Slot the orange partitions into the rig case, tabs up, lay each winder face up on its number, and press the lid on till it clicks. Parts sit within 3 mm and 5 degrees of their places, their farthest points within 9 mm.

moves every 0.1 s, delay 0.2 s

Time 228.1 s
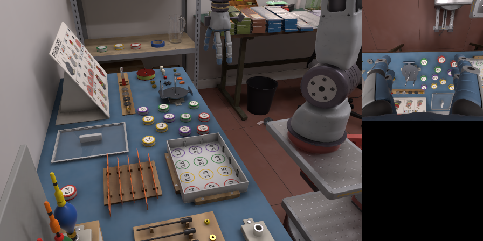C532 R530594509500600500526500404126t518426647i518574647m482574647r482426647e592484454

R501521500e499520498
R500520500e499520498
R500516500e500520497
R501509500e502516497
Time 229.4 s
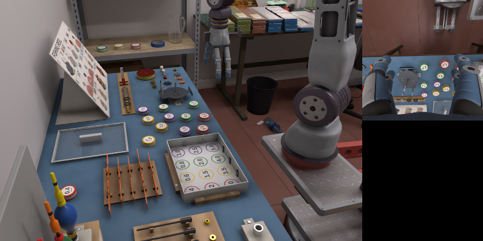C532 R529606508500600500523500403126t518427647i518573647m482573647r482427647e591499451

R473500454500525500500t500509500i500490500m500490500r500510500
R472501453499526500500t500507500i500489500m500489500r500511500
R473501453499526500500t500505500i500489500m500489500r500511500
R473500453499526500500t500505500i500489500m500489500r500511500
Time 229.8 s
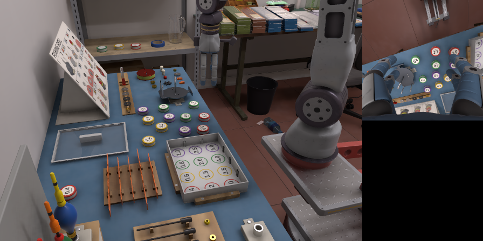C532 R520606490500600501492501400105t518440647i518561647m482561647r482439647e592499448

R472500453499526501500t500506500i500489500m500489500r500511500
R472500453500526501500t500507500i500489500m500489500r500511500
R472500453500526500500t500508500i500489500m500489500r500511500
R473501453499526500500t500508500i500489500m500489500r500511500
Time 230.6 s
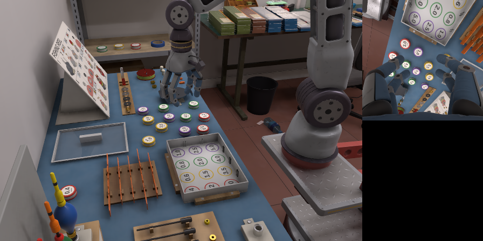C532 R497606449500600501424501435063t518456647i518535647m482535647r482465647e581501443

R474506456499519500500t500510500i500488500m500488500r500512500
R475509458499514500500t500511500i500494500m500494500r500506500
R477512461500510501500t500511499i500494499m500494499r500506499
R479514463500506501500t500511499
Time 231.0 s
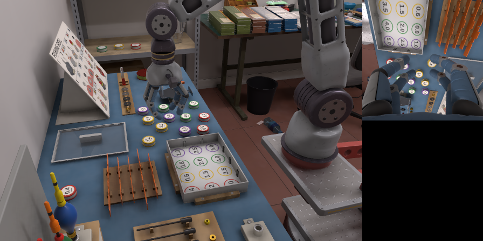C532 R486608428501600500407501464038t518467647i518522647m482522647r482478647e570504438

R480517465499503500500t500506499r500502499
R481519467499501500500t500508497i500486495m500486495r500514495
R484522473t500500501i500499500m500499500r500501500
R487524479t500502501
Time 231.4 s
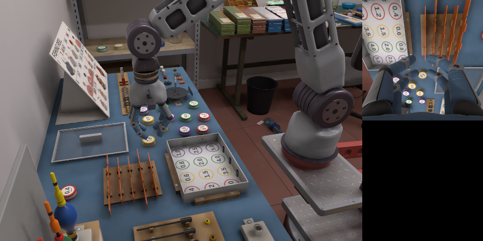C532 R477614412501600500403501474020t518480646i518516646m482516646r482484646e559508431

R492524486t500501502
R495521492t500506498i500493498m500493498r500508498
R498519496t500516493i500476489m500476489r500524489
R499518498t500501500i500500501m500500501r500500501
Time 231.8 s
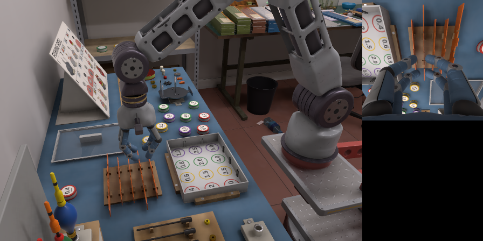C532 R471624402501600500403501474015t518483647i518514646m482514646r482486646e550514425

R500511500i500505503m500505503r500495503
Rt500498501i500505502m500501501r500498501
R500500500t500498501i500505501m500503501r500496501
Rt500501501i500503501
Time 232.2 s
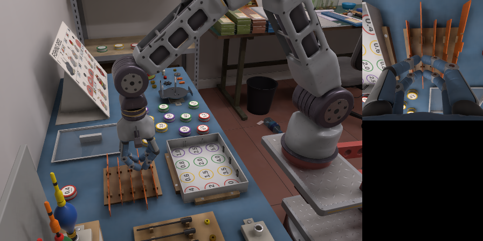C532 R471631401500600500403500474004t518488645i518508645m482509645r482491645e546516424

Rm500503501r500497501
hold
hold
hold
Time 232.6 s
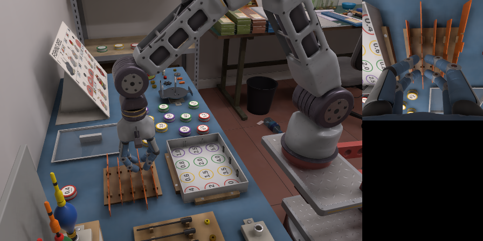C532 R471631401500600500403500474009t518487647i518512647m482512646r482488646e546516424

R500505497
R501511495
R501514496
R500512499
R500507500
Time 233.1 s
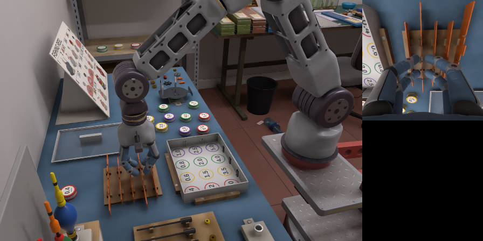C532 R471634399500600500403500474009t518487647i518513647m482512646r482488646e545517423

hold
R500500500
Rt500502500i500498500m500499500r500501500
Rt500506500i500495500m500495500r500504500
hold
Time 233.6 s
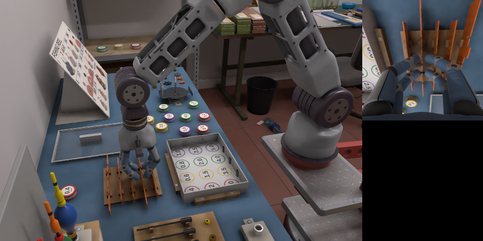C532 R471636399500600500403500474009t518487647i518513647m482512646r482488646e544518423

Rt500506500i500495500m500495500r500505500
Rt500504500i500495500m500495500r500505500
Rt500501500i500499500m500499500r500505500
Rt500508496i500489495m500490495r500509496
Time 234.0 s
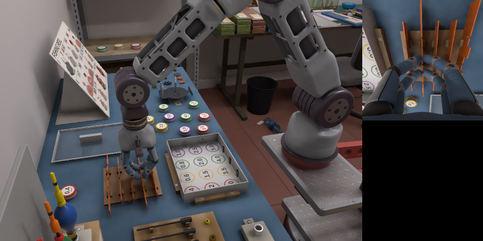C532 R471636399500600500403500474000t518493647i518508647m482508647r482492647e544518423

Rt500520488i500472483m500472483r500526484
Rt500531479i500459468m500459468r500539469
R500499500t500532477i500457464m500457465r500541466
R500491500t500531478i500458465r500540468
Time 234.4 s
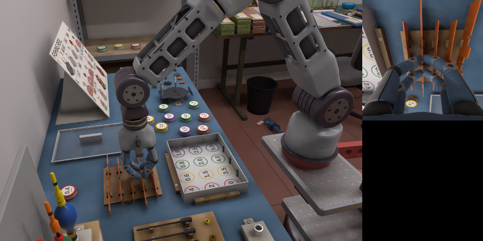C532 R471636399500600500403500474000t518495646i518507646m482507646r482494646e544518423

R500481500i500458466m500458466
R503473501t501525484i500464474m500464474r500534476
R510471502t501521487i500468479m500468479r500529481
R526480506
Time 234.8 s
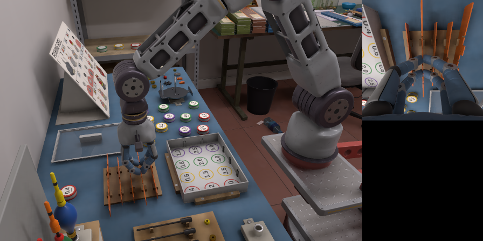C532 R471631399500600500403500474000t518496645i518506646m482506646r482495645e546517423

R542494509499500500500
R550501511498500500500
R551502512498500500500
R551502512
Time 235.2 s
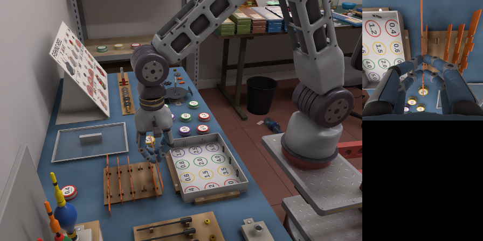C532 R484624402500600499403499474000t518496646i518506646m482506646r482495645e557510427

R551502511499500500500
R550502511498500500500
R547501511498500499500t501524485i500464475m500464475r500533477
R539501509t501521488i500468479m500468479r500529481
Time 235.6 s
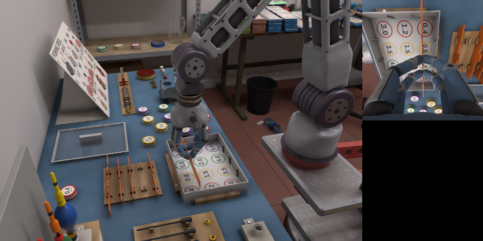C532 R506625408499600496403498474000t518496646i518506646m482506646r482495645e574503432

R528501506t501524485i500464475m500464475r500533477
R514501503i500465476m500465476r500532478
R504500501499500500500t500522487i500468479m500468479r500529481
hold
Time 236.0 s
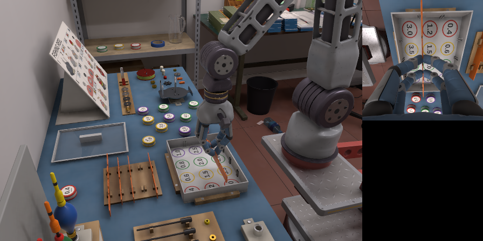C532 R521626412500600495403498474000t518495646i518506646m482506646r482495645e587500437

hold
hold
hold
hold
R500501504
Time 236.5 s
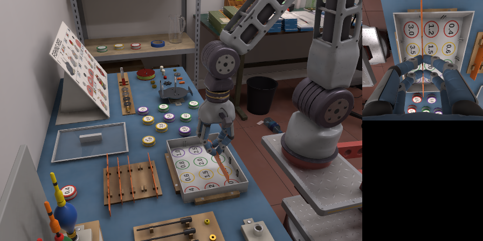C532 R522626412500600494403498474000t518495646i518506646m482506646r482495645e588499437

R499502507501500501500
R499502505
hold
hold
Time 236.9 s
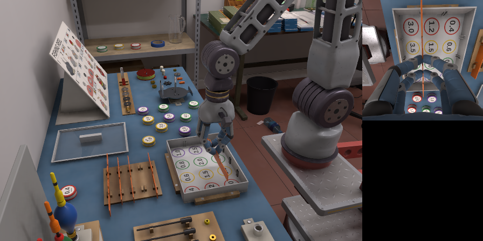C532 R521626414499600495403498474000t518495646i518506646m482506646r482495645e588499437

hold
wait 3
R500503501499500500500
R500506501
R500506502499499500500
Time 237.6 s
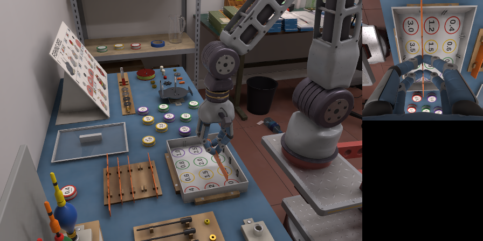C532 R521627414499600495403497474000t518495646i518506646m482506646r482495645e588499437

R500504502
R500503501501500501500
R500504500503500501500
R501504499503500501500t501521487i499468478m499467478
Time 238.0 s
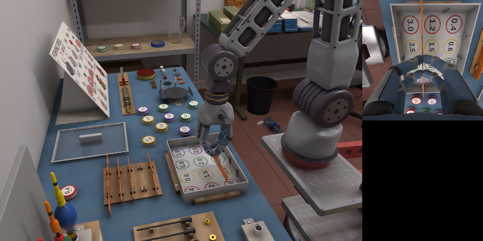C532 R521629414499600494404497473000t518496646i518506646m482506646r482495645e587500437

R501504498503500501500
R500503499t501521488i499468479r499529481
Rt501523486i499466476m499466476r499531479
Rt501526484i499462472m499462472r499535475
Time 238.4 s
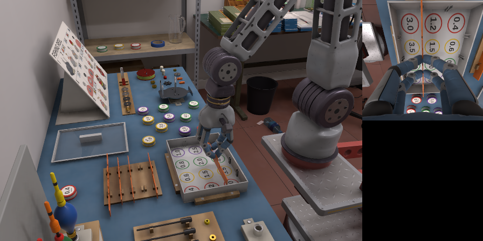C532 R521630414497600498404496473000t518495646i518506646m482506646r482495645e586500436

Rt501528481i499459468m499459468r499538471
Rt501529479i499458465m499458465r499540468
Rt501529480i499458466
Rr499539468
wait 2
R500504500501500500500
R499506500
R499509500
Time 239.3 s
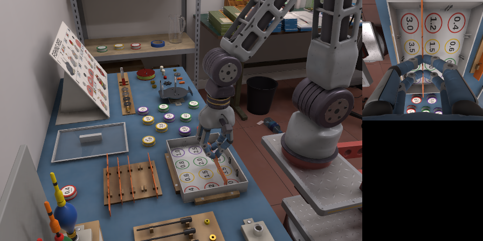C532 R521630414497600498404497473000t518496645i518506646m482506645r482495645e586500436

R500511500
R500514500
R500515500
R500514500
